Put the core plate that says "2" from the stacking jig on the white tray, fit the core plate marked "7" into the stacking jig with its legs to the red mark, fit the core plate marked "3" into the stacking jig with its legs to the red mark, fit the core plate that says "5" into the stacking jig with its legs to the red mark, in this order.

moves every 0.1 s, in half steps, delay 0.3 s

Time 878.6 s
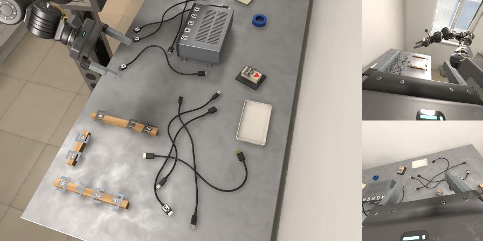C559 R453653393585550481476504403110e332618404 L462620500478507403403506522110e514646607

hold
B503500495
B511500482
B522499466
R505504496 B531499451
R506504494 B538498441
R503502495 L505502494 B541498436
B542497434
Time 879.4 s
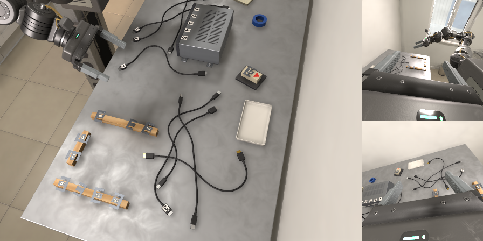C559 R448652387583549475469504405110e329618406 L465620494471507404405507529110e522646599

B539498439
B533498449
B525499462
R499498504 B514500479
hold
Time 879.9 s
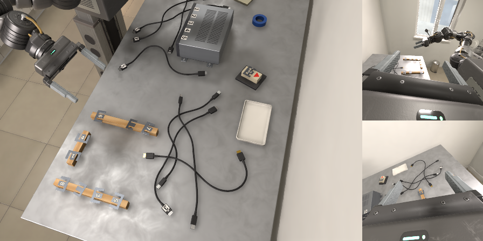C559 R432653370575550456448504415110e320618417 L474620469450507414414506551110e553646559

R498496508 L496496509
L496498507
hold
hold
hold
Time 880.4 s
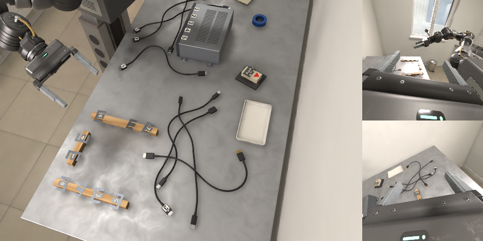C559 R428653368573549452443504418110e319618421 L475620464445507417417506555110e562646545

R500500500
hold
hold
hold
R516508493500498500460
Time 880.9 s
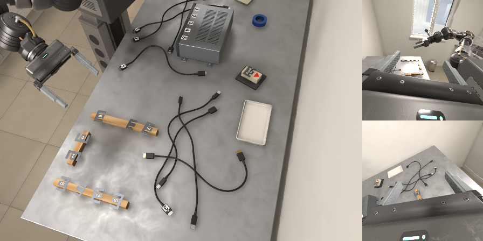C559 R428653367572550452443504418110e319618421 L475620464445507417417506555110e561646545

R533516486500496500460
R555524478500494500460
R571532473500494502465
R584538470498492502500
R592540468498492502500
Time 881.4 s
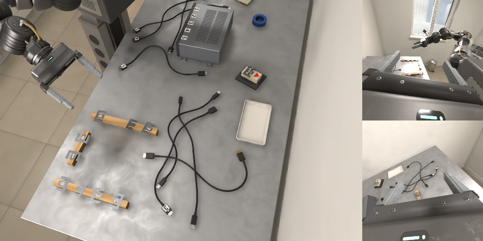C559 R433655365573550454445504417096e321619416 L475620464445507417417506555110e561646545

R596542470498492502500
R599542475498492500500
R600540479500492500500
R602540482500490502500
R600540488498492502500
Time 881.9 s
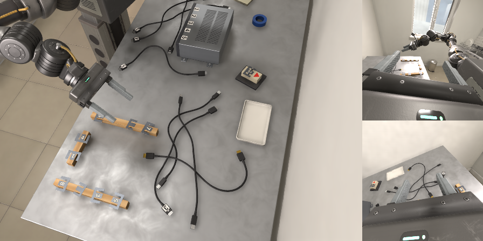C559 R457666357576550459451502413068e339629391 L475620464445507417417506555110e561645545

R601540496498492502500
R601536506500492502500
R603534517499494504500e614560472
R598528532499496504500
R595524548499496504500
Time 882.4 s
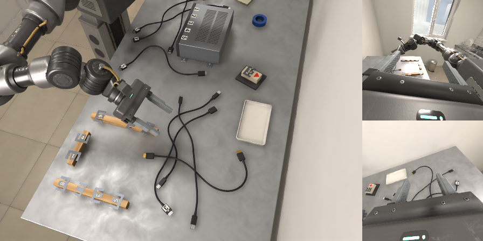C559 R484677353579551465459501409068e365651373 L475620464445507417417506555110e561645545

R585518566501498504500
R574512578501500504500
R564510586501502504500
R560510588501504504500e615488509
R559510591503506505500e620458512
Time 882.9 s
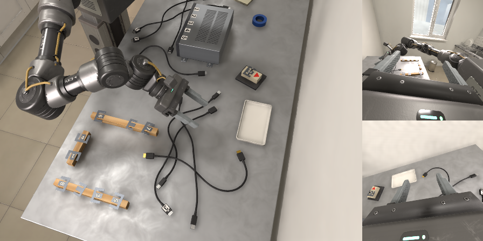C559 R509684365578554468462500407068e395664368 L475620464445507417417506555110e561646545

R557510593503508505500e623436517
R552512594505510507500e631422530
R548514597505510507500e631406547
R543514598504512509500e638386566
R540514598504514509500e631374588
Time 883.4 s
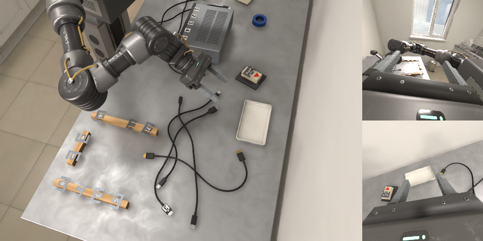C559 R525687390574558466458501409068e427658371 L475620464445507417417506555110e561646545

R538514597504516509500e627378611
R534516597504518509500e615402627
R534520597504518509500e601426637
R536528595505518507500e588446642
R540542587505516507500e572466637
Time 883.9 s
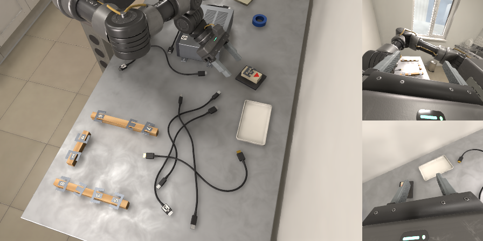C559 R537691416565564460447501415068e462629391 L475620464445507417417506555110e561646545

R542554576505514507500e560486630
R535558550505510505500e540506594
R526552524504506503500e525524550
R515540505
R509526498
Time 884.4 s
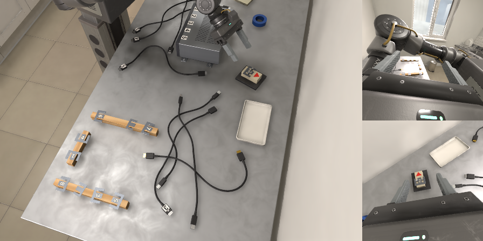C559 R547702439555570453435500424068e484616427 L475620464445507417417506555110e561646545

R504514499
R502506500
hold
hold
hold
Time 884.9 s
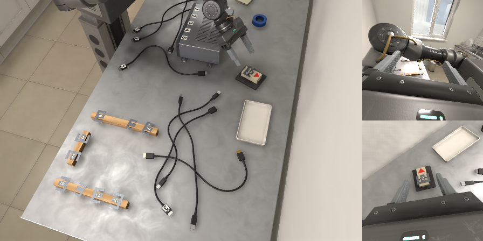C559 R551710440553571453434500425068e488622434 L475620464445507417417506555110e561646545

hold
R498500500
hold
R500500500
hold
R500502500
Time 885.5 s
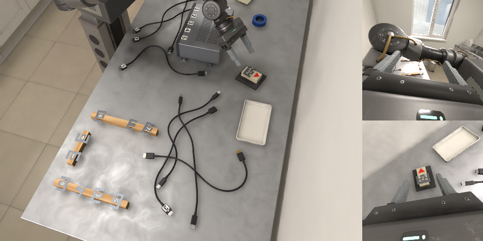C559 R550710440553571453434500425068e488622434 L475620464445507417417506555110e561646545

R504510499
R509518496500498500500
R511528494500496500500
R514536493500494500500
R516538489500494500500e503538484
R516538491500496500500e502548480
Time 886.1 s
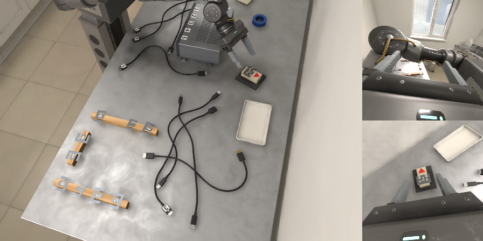C559 R552713439554571454434500424068e489624433 L475620464445507417417506555110e561646545

R514532493e501540486
R509524494500498500492e500524492
R507514495e500518492
R502510498e498520489
R502506500e496514491
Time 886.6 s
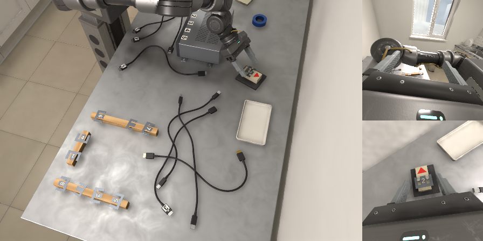C559 R556723437555571456437500422068e489634430 L475620464445507417417506555110e561646545

R500504498e499512494
Re499510494
R500500500
hold
R500500500500500500482
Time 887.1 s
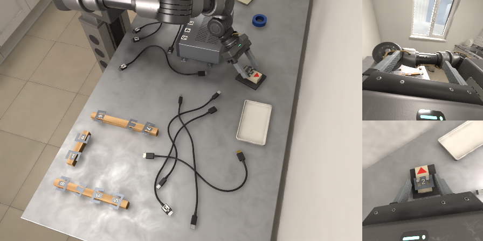C559 R557725436555571456437500422060e489638428 L475620464445507417417506555110e561646545

hold
hold
hold
hold
hold
R500498500500500500493
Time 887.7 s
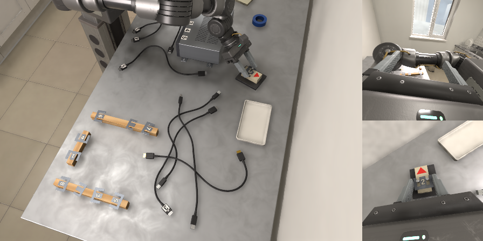C559 R557725436555571456437500422048e489639427 L475620464445507417417506555110e561646545

R500494500
R500490500500500500504
R500486500
R500482500
R500480502
R500478502
R500480500
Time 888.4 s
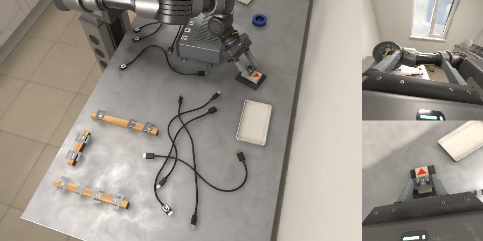C559 R557723436555571456437500422047e489638427 L475620464445507417417506555110e561646545

R500482500
R498488500
hold
R500500500
hold
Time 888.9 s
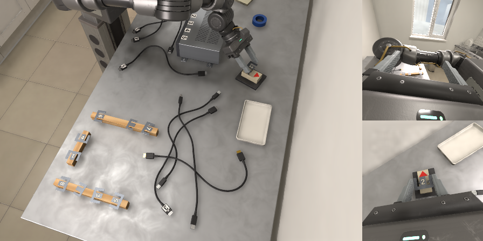C559 R557718436555571456437500422047e488634427 L475620464445507417417506555110e561646545

R500498498
R500484492502500500500
R500470482504500503500
R498468457507502507500
R498474430510502512500
R498484408513502515500
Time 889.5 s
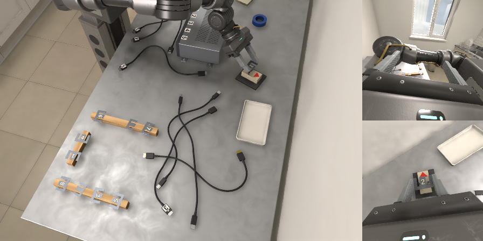C559 R557716436555571456437500422047e488633426 L475620464445507417417506555110e561646545

R498494398515502517500e463486440
R497500393517502518500
R497502395517504518500
R497512393515504519500
R499520402513502517500
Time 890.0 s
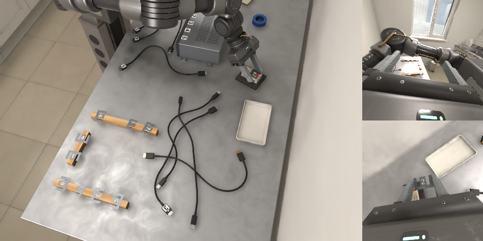C559 R556711416545581462436500423047e480627412 L475620464445507417417506555110e561646545

R498534428510502512500
R498544457507502507500
R500538482
R499524494
R500512500
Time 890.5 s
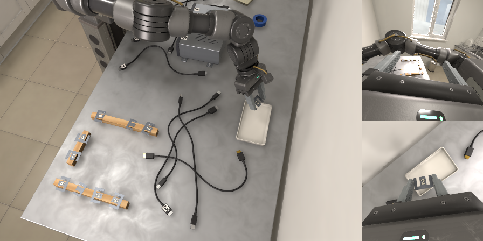C559 R556715391531591473434500425047e476632406 L475620464445507417417506555110e561646545

R500508500
hold
hold
hold
hold
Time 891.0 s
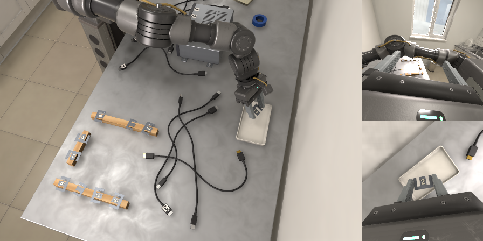C559 R556721388530592474434500425047e477637406 L475620464445507417417506555110e561646545

hold
R500508500
R500518500
R502528500498500498500
R502534500
R500532500
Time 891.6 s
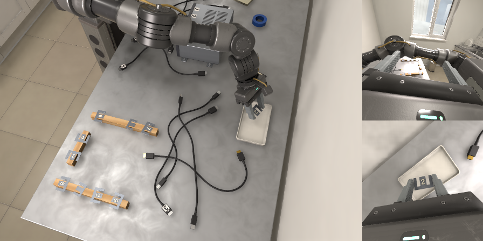C559 R556723388530592474434500425047e477638406 L475620464445507417417506555110e561646545

R500522500
R500514500
R500512500
R500506500
R500502500
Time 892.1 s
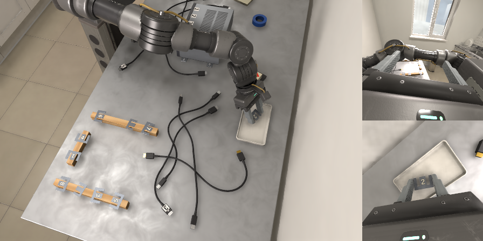C559 R556730388531591473434500425047e478643406 L475620464445507417417506555110e561646545

hold
hold
R500500500500500500510
R500500500500500500509
hold
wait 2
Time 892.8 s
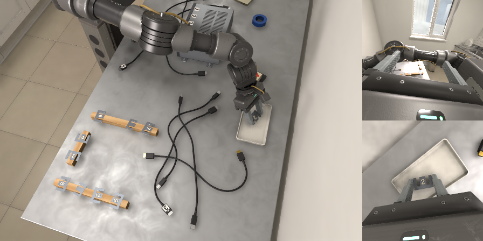C559 R556732388531591473434500425047e478644407 L475620464445507417417506555110e561646545

hold
R495482503
R489464504
R477444504498498498500
R461436502498498498512
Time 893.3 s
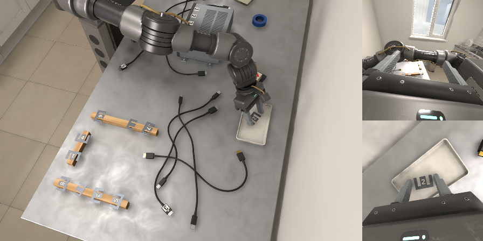C559 R556731388531591473434500425056e478644407 L475620464445507417417506555110e561646545

R439438500496496497500e444436446
R419448496497494495500e424440434
R407460496497492493500e412452429
R401472494497490493500
R398482492495490493500
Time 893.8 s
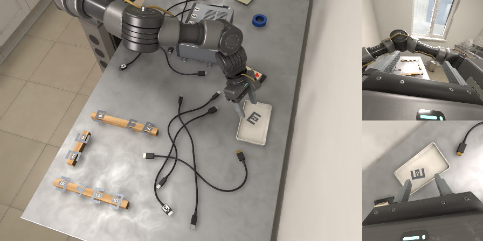C559 R546716389534590472436500423067e469632397 L475620464445507417417506555110e561646545

R398490492495492493500
R398496492495492495500
R399500486495492495500
R401502476495492493500
R405500465497490493500e376516459
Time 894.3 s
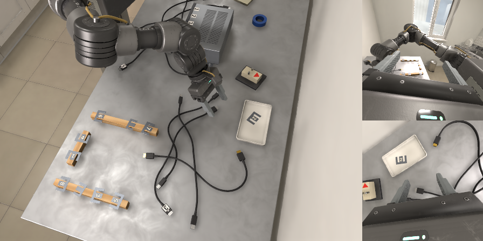C559 R519710387543586471442501418068e445623380 L475620464445507417417506555110e561646545

R407500453495490493500e364520467
R412500452496490491500e360532476
R407498463496490491500
R404494479495492493500
R402496503495494493500
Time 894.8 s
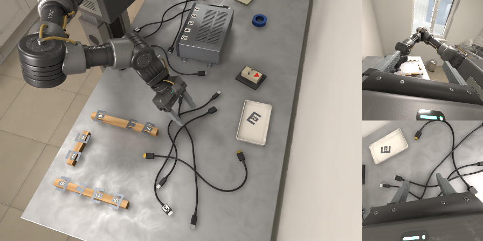C559 R494710378551581471450501414068e414627369 L475620464445507417417506555110e561646545

R404496522497494493500
R404502532497494495500
R412512533497494495500
R440530525499494496500
R471542511498496498500
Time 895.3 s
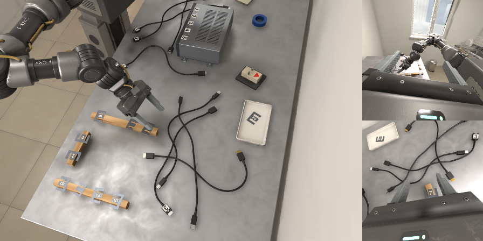C559 R468709377558576472456501410068e375638370 L475620464445507417417506555110e561646545

R494538501
R505526497
R507512497
R502504498
hold
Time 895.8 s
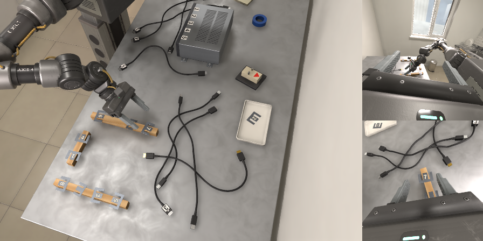C559 R457717381561574472459500409068e357647377 L475620464445507417417506555110e561646545

R500500502
hold
hold
hold
R500500500
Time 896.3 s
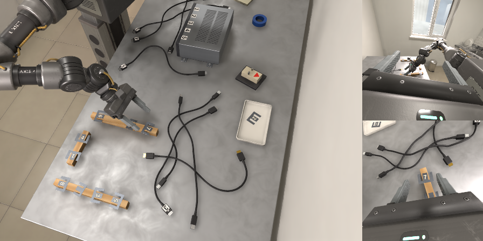C559 R457718381561574472459500409068e358647376 L475620464445507417417506555110e561646545

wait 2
R503508496
R507518493
R512528490500502500500
R513532486
R513528488
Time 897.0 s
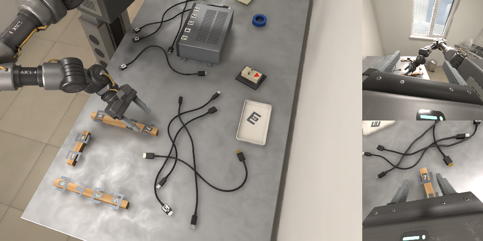C559 R458719380561574473459500409068e358647376 L475620464445507417417506555110e561646545

R509522494500500500492
R507516497e509510498
R504510499
hold
R502500498
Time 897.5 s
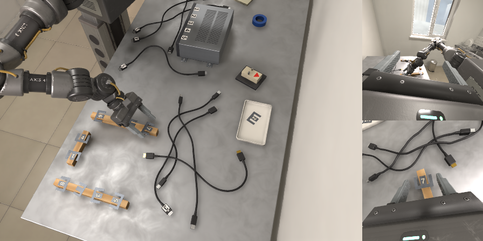C559 R461727378560575472458500409068e364647374 L475620464445507417417506555110e561646545

R502500498500500500482
R500500500
hold
hold
R500500500500500500493
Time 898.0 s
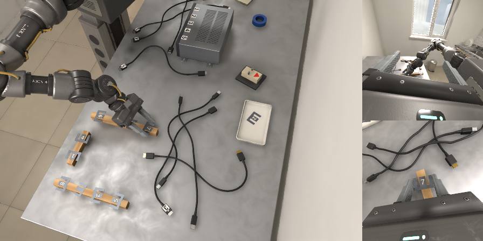C559 R462728377561575472458500409048e364649373 L475620464445507417417506555110e561646545

R500496500
R500490500500500500504
R500480500
R500472500
R500470502
R502472502
R500484500
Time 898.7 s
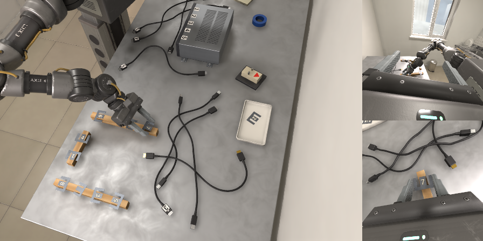C559 R461725377561574472458500409047e364648374 L475620464445507417417506555110e561646545

hold
R500500500
hold
R502498500
R510484500
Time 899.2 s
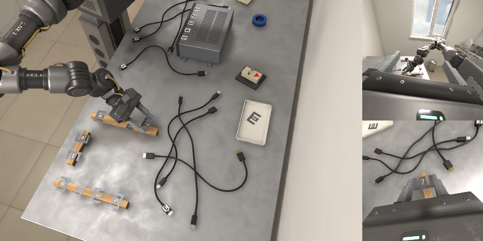C559 R461720377561575472458500409047e362647374 L475620464445507417417506555110e561646545

R523472498500502500500
R548468495
R573470494500504500500
R593474496500506500500e620460469
R602480500498506500500
R603482515498506500500
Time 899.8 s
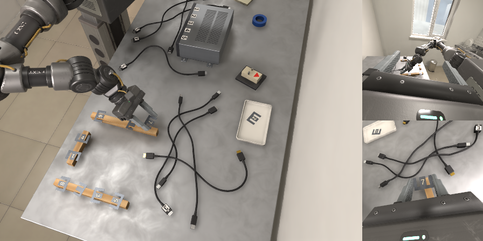C559 R467715377561574472457500409047e369645372 L474620464445507417417506555110e561646545

R599486536500506500500
R591488555500506500500
R582494569498506500500
R572496580500506500500e653464541
R564498586500506500500e652464557
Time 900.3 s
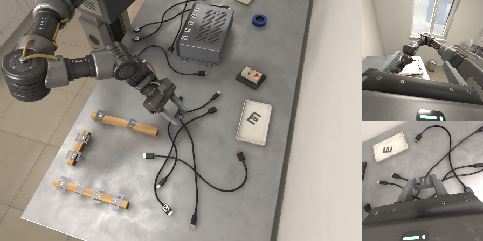C559 R493710380559574469453501412047e404636367 L475620464445507417417506555110e561646545

R560498589500506500500e649466573
R555500591500508502500
R553498594500508500500e636462605
R550500598500508500500e625456621
R550498596500508500500e607458628
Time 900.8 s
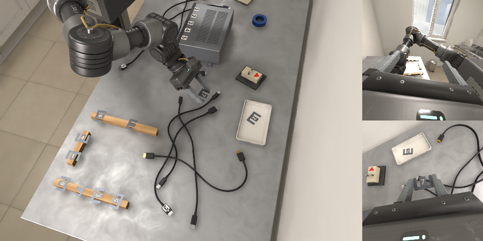C559 R512709401558574466448501414047e444627379 L475620464445507417417506555110e561646545

R552498598500508500500e592468631
R557500591500508500500e574490617
R565504582500508500500e559516593
R576516570500506500500e548536575
R577528554500504500500
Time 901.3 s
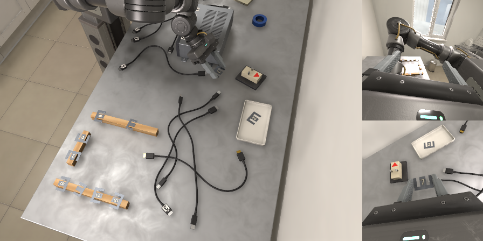C559 R527709427555574461442500418047e475617410 L475620464445507417417506555110e561646545

R564536529500504498500
R545540507
R527534495
R514524493
R505514493
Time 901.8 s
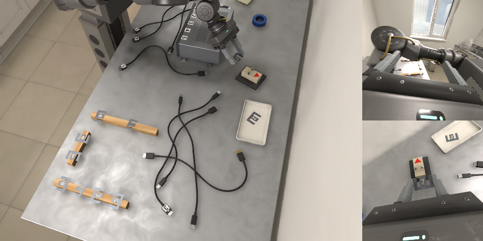C559 R545715443552574458437500422047e488625430 L475620464445507417417506555110e561646545

R501506496
hold
hold
R500500500
hold
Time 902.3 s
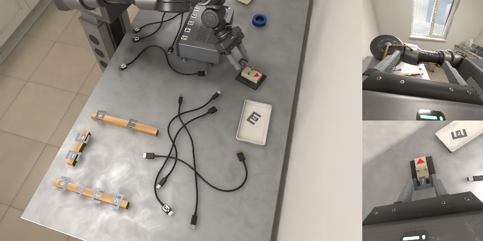C559 R549721442552574458437500422047e489631431 L475620464445507417417506555110e561646545

hold
R505506497500500502500
R510510492502500502500
R515514485
R518514483
R517510485
R515504489
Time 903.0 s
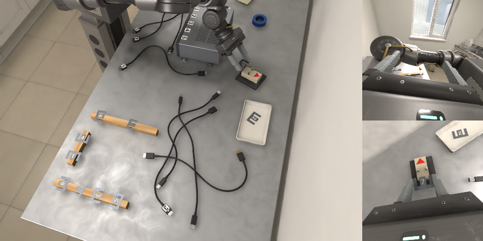C559 R550722442552575458437500422047e489632430 L475620464445507417417506555110e561646545

R510502492
R508502491
R510502492
R510502492
R507502493
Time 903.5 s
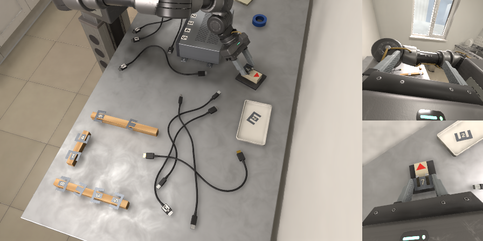C559 R555724438551575458437500422047e489634429 L475620464445507417417506555110e561646545

R505504495
R502504498
R502504500
hold
hold
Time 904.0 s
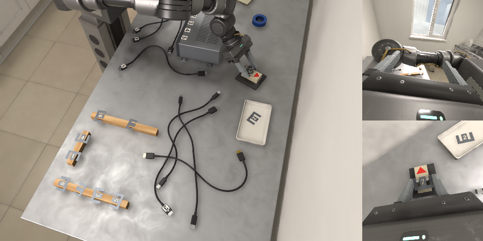C559 R557725436552575458437500422047e489635428 L475620464445507417417506555110e561646545

hold
R500502500502500502521
hold
hold
hold
hold
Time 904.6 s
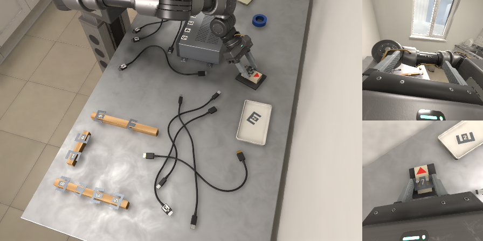C559 R557725436551575458437500422047e489636428 L475620464445507417417506555110e561646545

hold
hold
R500500500
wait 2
R496482501
R487462502
R471446492500498500500e484448478
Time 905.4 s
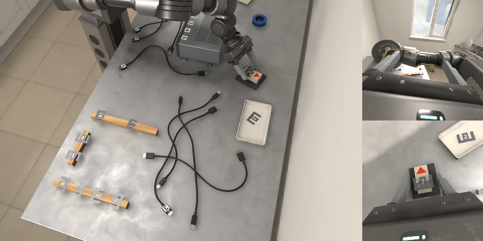C559 R557726436551576459437500422068e489636428 L475620464445507417417506555110e561646545

R455442481500496500500
R439450459500494500500
R426466442500492500500
R422480429500492500500
R422490423500492500500e434478413
